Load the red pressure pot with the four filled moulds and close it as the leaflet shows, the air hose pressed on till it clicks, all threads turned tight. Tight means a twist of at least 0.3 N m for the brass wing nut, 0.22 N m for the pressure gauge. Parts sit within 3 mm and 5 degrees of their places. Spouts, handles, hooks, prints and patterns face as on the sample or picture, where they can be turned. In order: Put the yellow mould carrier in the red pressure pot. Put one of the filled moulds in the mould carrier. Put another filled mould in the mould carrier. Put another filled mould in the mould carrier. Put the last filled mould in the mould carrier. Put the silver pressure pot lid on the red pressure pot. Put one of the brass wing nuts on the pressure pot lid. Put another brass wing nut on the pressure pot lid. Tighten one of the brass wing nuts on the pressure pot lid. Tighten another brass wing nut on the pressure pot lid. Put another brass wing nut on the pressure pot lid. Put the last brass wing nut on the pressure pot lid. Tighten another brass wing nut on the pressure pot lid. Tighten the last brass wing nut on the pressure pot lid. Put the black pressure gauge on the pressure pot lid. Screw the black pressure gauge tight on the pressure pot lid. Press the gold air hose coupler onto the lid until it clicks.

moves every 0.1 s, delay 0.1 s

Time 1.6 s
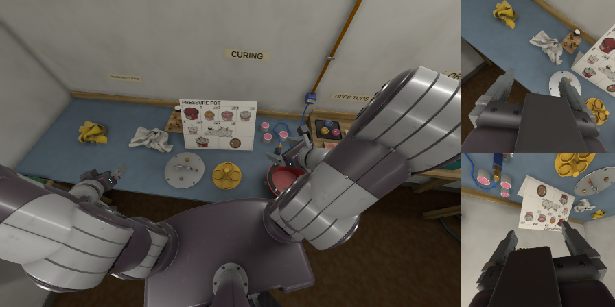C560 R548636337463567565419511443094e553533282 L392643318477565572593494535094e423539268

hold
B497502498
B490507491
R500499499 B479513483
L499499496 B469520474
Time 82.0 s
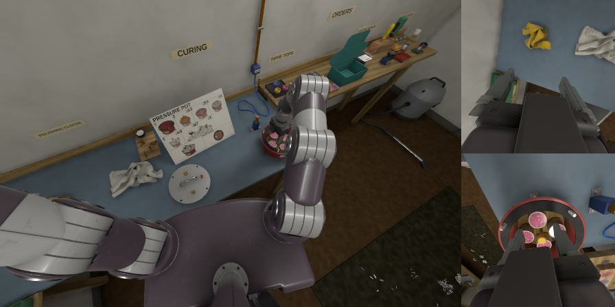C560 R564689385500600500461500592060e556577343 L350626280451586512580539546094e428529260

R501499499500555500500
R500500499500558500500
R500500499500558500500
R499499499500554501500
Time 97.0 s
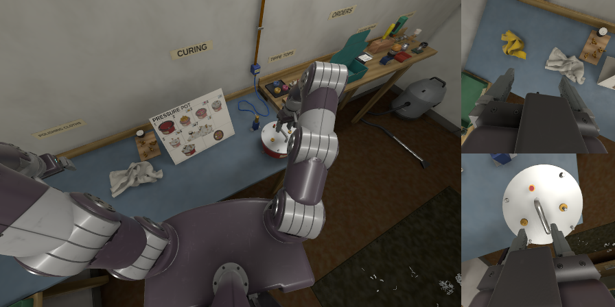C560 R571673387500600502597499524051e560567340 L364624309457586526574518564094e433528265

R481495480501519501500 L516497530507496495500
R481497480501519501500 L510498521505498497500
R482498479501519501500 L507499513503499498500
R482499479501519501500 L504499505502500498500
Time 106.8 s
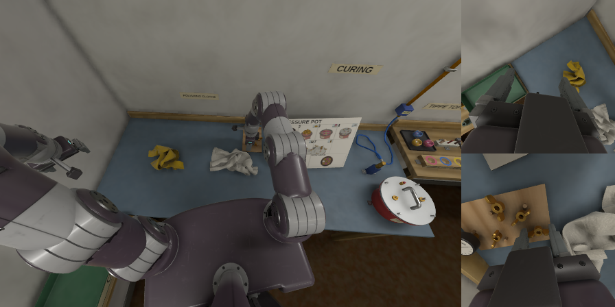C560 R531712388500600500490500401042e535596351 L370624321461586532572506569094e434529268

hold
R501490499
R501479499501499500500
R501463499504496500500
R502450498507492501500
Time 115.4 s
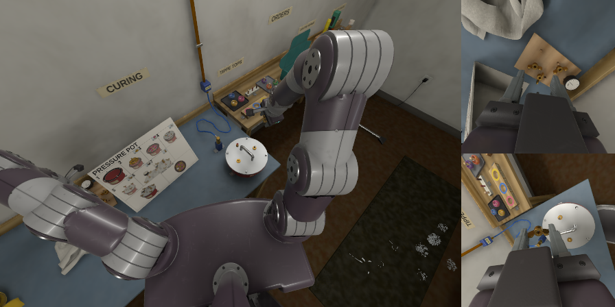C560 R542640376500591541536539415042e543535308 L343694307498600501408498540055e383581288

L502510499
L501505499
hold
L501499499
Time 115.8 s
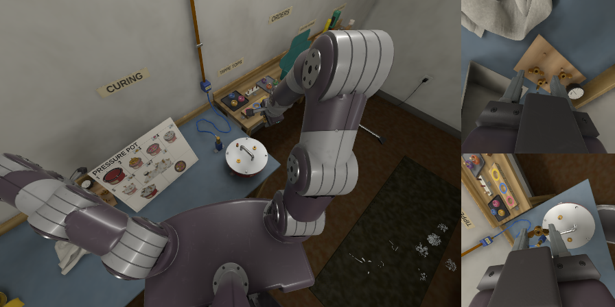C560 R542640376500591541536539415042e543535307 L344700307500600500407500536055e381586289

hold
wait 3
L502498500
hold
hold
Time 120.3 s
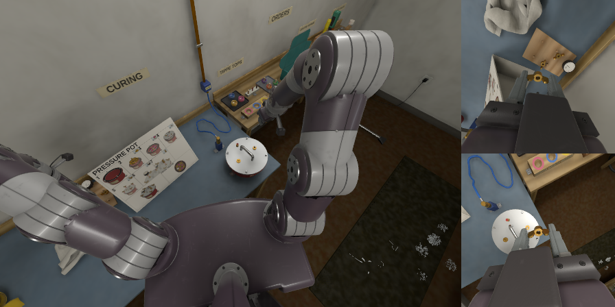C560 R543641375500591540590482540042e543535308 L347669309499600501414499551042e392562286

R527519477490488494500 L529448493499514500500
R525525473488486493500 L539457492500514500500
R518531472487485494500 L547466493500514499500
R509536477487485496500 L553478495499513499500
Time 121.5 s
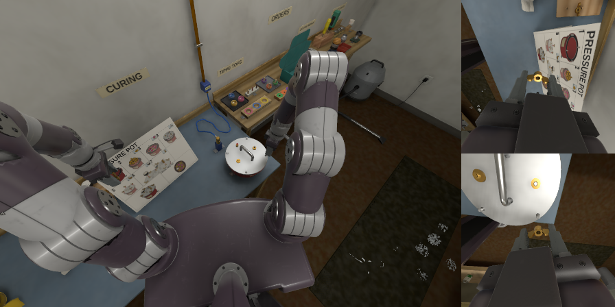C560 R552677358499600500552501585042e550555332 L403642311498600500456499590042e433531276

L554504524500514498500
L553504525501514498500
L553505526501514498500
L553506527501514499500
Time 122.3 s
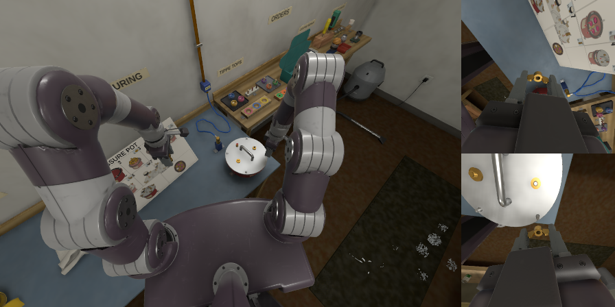C560 R552678358500600500552500585042e549557333 L447646332498600500494500600042e449534289

L551510527501514499500
L551511527501514499500
L551513527500513499500
L551515527500513499500
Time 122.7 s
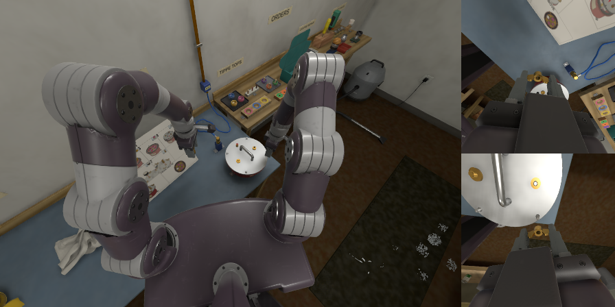C560 R552678358499600500552500585042e549557332 L468650343499600500514500599042e459540298

L550517526501514499500
L548521525501514499500
L545525524501514499500
L539531521501513499500
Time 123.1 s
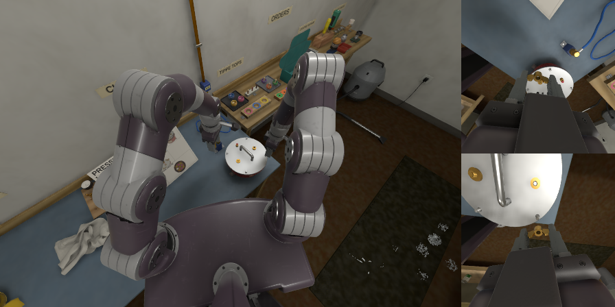C560 R552678358499600500552500585042e549557332 L488658354499600500532501595042e471551308

R499499499500499500500 L532535517501512499500
L521536510501510499500
L511532505501508499500
L504523501
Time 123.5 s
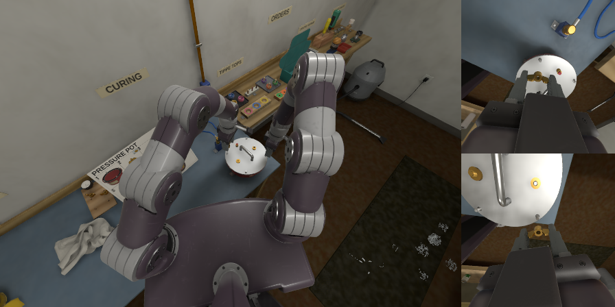C560 R552679357499600500551500586042e549557332 L501672361499600500548501588042e480565316

L501514500
L500506499
hold
hold
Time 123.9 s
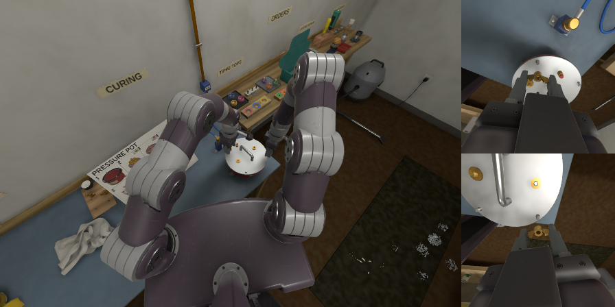C560 R552678357499600500551500586042e549557332 L503679362500600500551500586042e481571318

hold
hold
L498499499
R498499498 L497499499
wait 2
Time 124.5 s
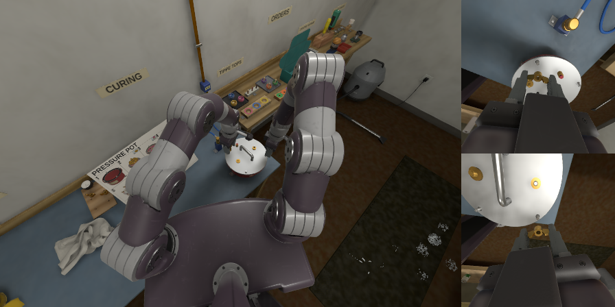C560 R551679357499600500551500586042e549557332 L502679362500600501551500586042e481571318

R499498499 L499499498
hold
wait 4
R496505502 L495506500
R493510504 L491512502
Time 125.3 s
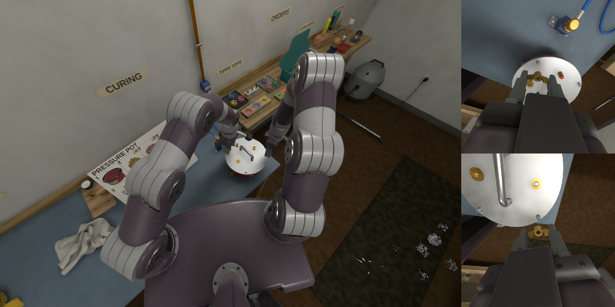C560 R551678357499600500551500586042e549556332 L502679362500600501551500586042e481571318

R492514504 L491516502499501499500
R495514503 L494516501
R497513501501500500500 L497514499500500500500
R499510499 L499511498
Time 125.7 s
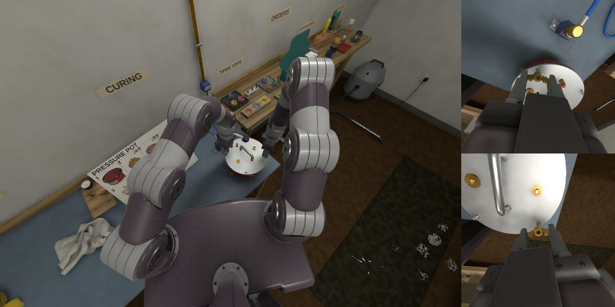C560 R549684359499600499551501586042e548561336 L499685363500600499552500586042e480575321

R499508498 L500509498
R499507499 L499508499
hold
hold
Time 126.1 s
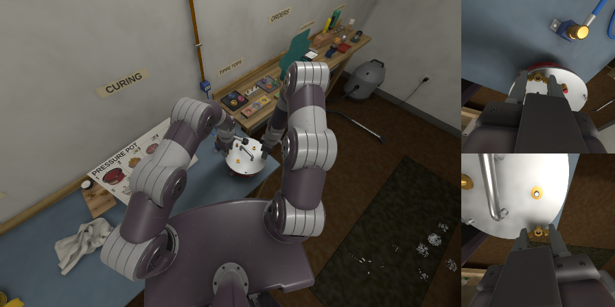C560 R549688360499600500551500586042e547565338 L499689363500600500551500586042e480578322

hold
R500501499500524500500 L499503499500523500500
R500501499500547500500 L499502498500546500500
R500500499500557500500 L499501498500557501500
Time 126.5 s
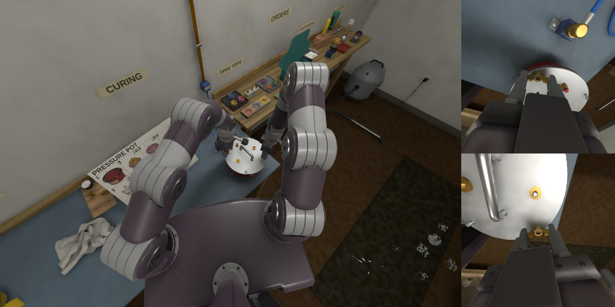C560 R549688360499600500561500579042e547565339 L499689363500600500561499579042e480578323

R500500499500558500500 L499500498500559501500
R500500499500558500500 L499500498500559501500
R499500498500559501500 L499500499500558501500
R499499498500559501500 L499500499501558501500
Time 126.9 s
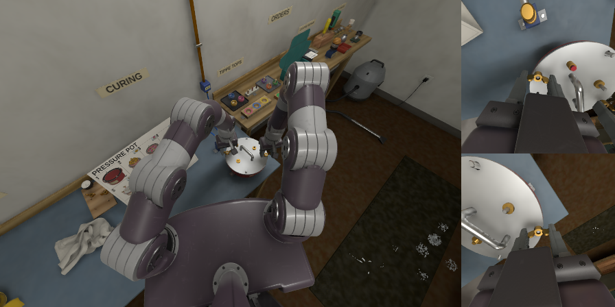C560 R549688360500600500600500510042e548565338 L499689363501600500600499509042e480578322

R499499498500559501500 L499500499501558501500
R498499499500558501500 L499500499501558501500
R498499499500558501500 L499500499501559501500
R498499499500558501500 L500500499501559501500
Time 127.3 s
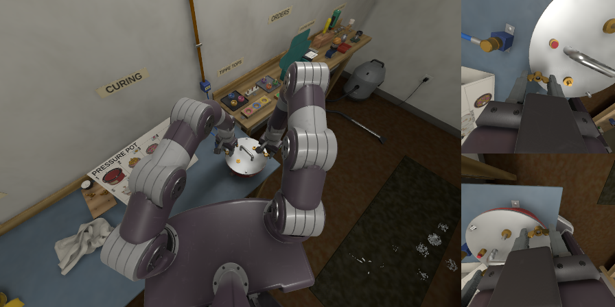C560 R549688360500600500573500432042e547565338 L499689363501600499574499433042e480578322

R498499499500558501500 L500500498502558500500
R498499499501558501500 L500500498502558500500
R498499499501558501500 L500500498502559500500
R498499500501558501500 L500500498502559500500
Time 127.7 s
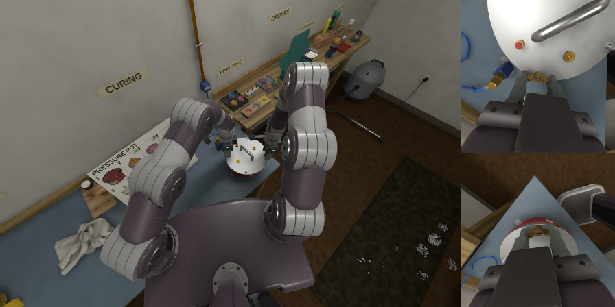C560 R549688359501600500499500400042e547565338 L499689363500600499500499400042e480578322

R498499500501558501500 L500500498502558500500
R498499500501558501500 L500500498502558499500
R498499501501555501500 L500500498502555499500
R498499501502540501500 L500500498502540499500
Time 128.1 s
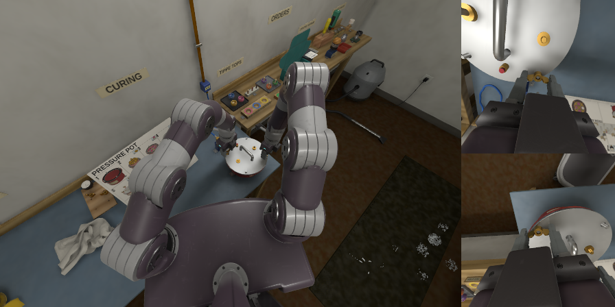C560 R549688359500600499425500434042e547565338 L499689363499600499425499433042e480579322

R498499501502522501510 L500500498501522499510
L500500498501510499500
R499499500501502500500
hold
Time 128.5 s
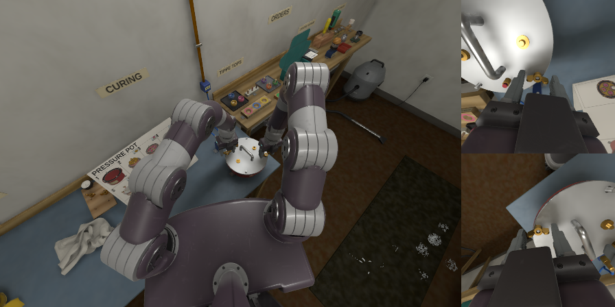C560 R549688360500600500405500468052e547565338 L499689363499600499405499468052e481579322

R499499499500496500500 L499498499500496499500
R499498499500477500500 L499498499500476499500
R499498499500456500500 L499498499500455499500
R499497499500445500500 L499497499500445500500
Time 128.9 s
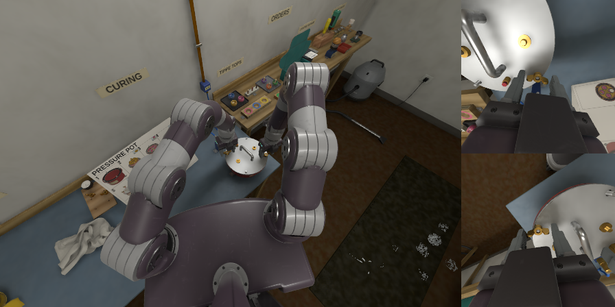C560 R549688360500600500410500456052e547565338 L499689363500600500410500456052e480578322

R500498498501442500500 L499497499500442500500
R500498499501442500500 L500498499500442500500
R499497499500442499500 L500498498500442500500
R499497499500442499500 L499498498500442500500
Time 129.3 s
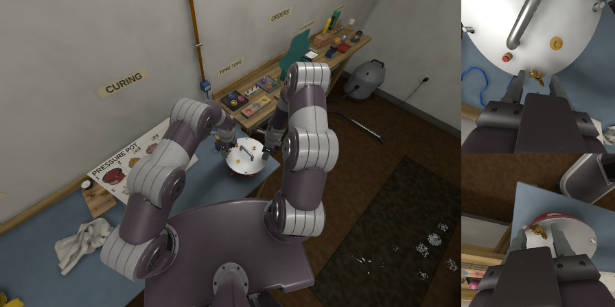C560 R549688359499600501470500405052e548564337 L499688363500600500471500404052e480578321

R499499499500442500500 L499499499500443499500
R499499499500442500500e501500504 L499499499500443499500e499502500
R500499499501442499500 L499499499499442499500
R500499499501442499500 L499499499499442500500
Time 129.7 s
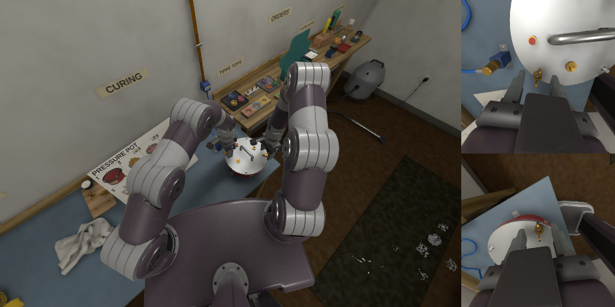C560 R549687360499600500551500414052e548564337 L499688363500600500551500414052e480578321

R499500498500442500500 L499500498500442500500
R499499499500442500500 L500499499500442500500
R499499499500443499500 L500499499500442499500
R499499499500442499500 L499499499500442499500
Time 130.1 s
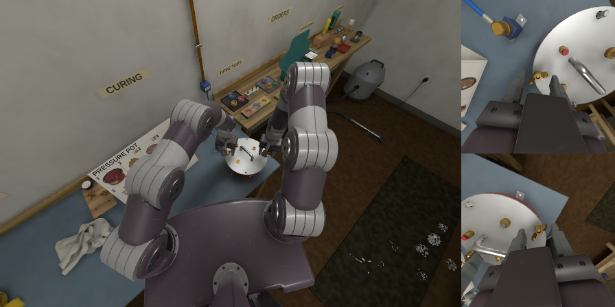C560 R549688360499600500598501480052e548565337 L499689363500600500598500480052e480579321

R499499499500442499500 L499499499500443500500
R500499499500442500500 L499499499500442500500
R500499499501442500500 L500499499500442500500
R499499499501443500500 L500499499500442499500
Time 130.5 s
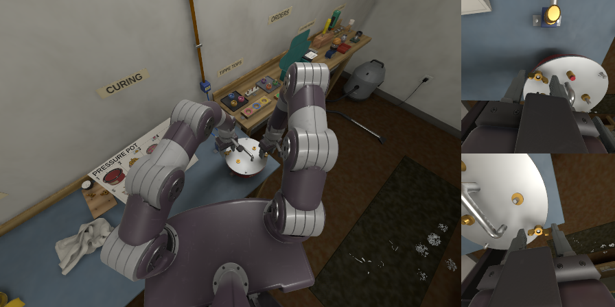C560 R549688360500600500580500560052e548565337 L499689363500600500580500560052e480579321

R499498499501443499500 L499499498500442499500
R499498499500442499500 L499499499500442500500
R499499498500444499500 L499499499500445500500
R499499498500459500500 L499499499500459500500
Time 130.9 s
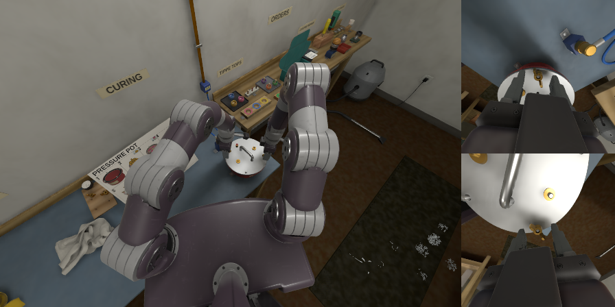C560 R549688360499600500510500599052e547565337 L499689363500600500509500600052e480579321

R500499499501475500500 L499499499500475500500
R500499499501489500500 L499499499500489500500
hold
hold
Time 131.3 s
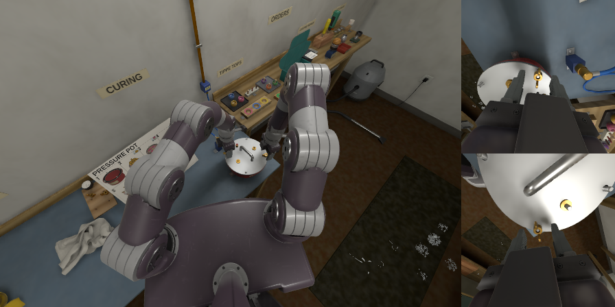C560 R549688360499600501468499595052e548565337 L499689363500600499468501595052e480579321

R499499499500500500460 L500499498501500500460
R499499499500500500460 L500499498501500500460
R499499499500500500460 L499499499500501500460
R499499499500500499487 L499499499500501500478
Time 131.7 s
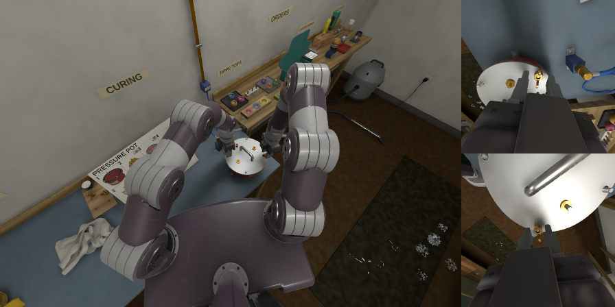C560 R549688360499600501468499595013e548565337 L499689363500600500467500594022e480579321

hold
hold
R499499500501504500500 L499500498500503499500
R499499500500523500500 L499500498500522500500
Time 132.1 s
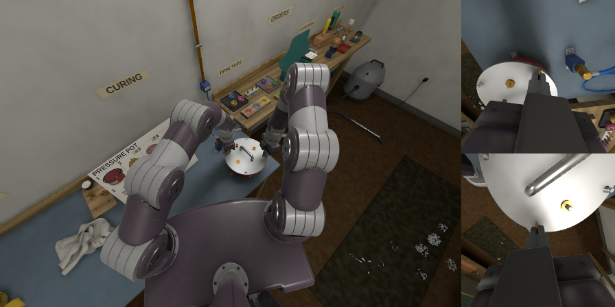C560 R549688359499600500468500595003e547565337 L499689363500600500468500595003e480579321

R499500500500544500500 L499500498500543500500
R499500500500554500500 L499500498500555500500
R499500500500557500500 L499500498500557500500
R499500500500557500500 L499500498500557500500
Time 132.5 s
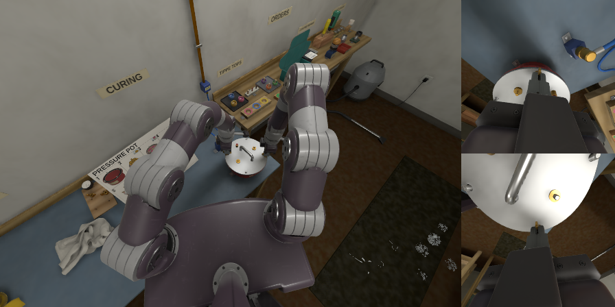C560 R549688360500600500518500598003e547565337 L499689363500600500518500598003e480579321

R499499500500557500500 L499500498500557501500
R499499500500557500500 L499500498500556501500
R499499499500557501500 L499500498500556500500
R499499499500557501500 L499500498500557500500
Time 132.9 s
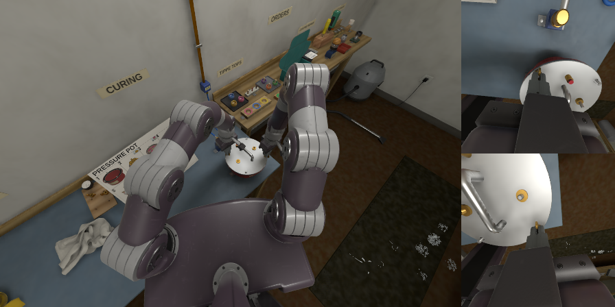C560 R549688359500600500584500554003e547565337 L499689363500600500584500554003e480579321

R499499499500557501500 L499500498501557501500
R499499499500557501500 L499500498501557501500
R499499499500557501500 L499500498501557500500
R499499499500557501500 L499500498501557500500
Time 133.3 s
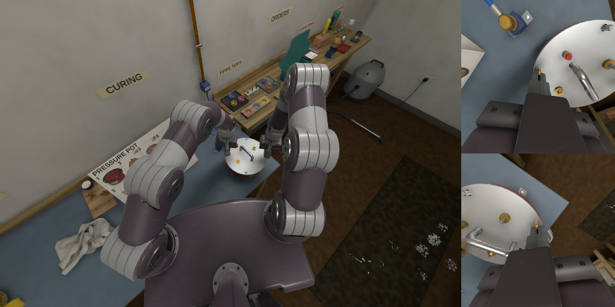C560 R549688359500600500597500475003e547565337 L499689363500600499597500475003e480579321

R499499500500557501500 L499500498501556500500
R499499500500557501500 L499500498501556500500
R499499500500557501500 L499500498501557500500
R499499500500557501500 L499500498501557500500
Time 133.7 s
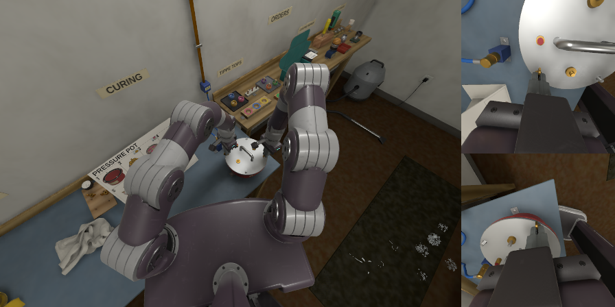C560 R549688359500600500548500412003e547565337 L499689363500600499548499412003e480579321

R499499500500557501500 L499500498501557500500
R499499500501556501500 L499500498500556500500
R499499500501553501500 L499500498500553500500
R499499500501537501500 L499500498500537500500
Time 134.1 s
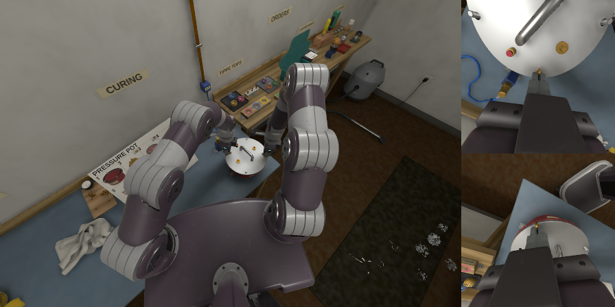C560 R549688359500600500469500405003e547565337 L499689363500600500469500405003e480579321

R499499500501519501540 L499500498500519500540
R499499500501507501540 L499500498500507500540
R499499500501502501540 L500499499500501499535
R499499499501500501520
